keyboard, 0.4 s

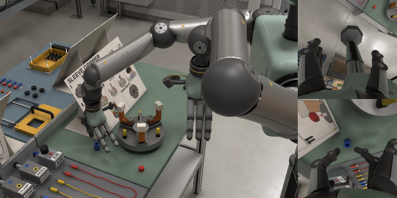R -220 1053 1196, -1 100 0, 71 1 -70, 36, tips 0 -28 145, 23 100 131, 0 26 147, -23 98 133. L 129 679 853, 0 100 0, 6 0 100, 126, tips 0 76 145, 23 -74 147, 0 -74 147, -23 -74 147. Base. Camera 1119, 0 59 81, 100 1 0

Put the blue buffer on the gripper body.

R> a1 f23 w1 l1 x1
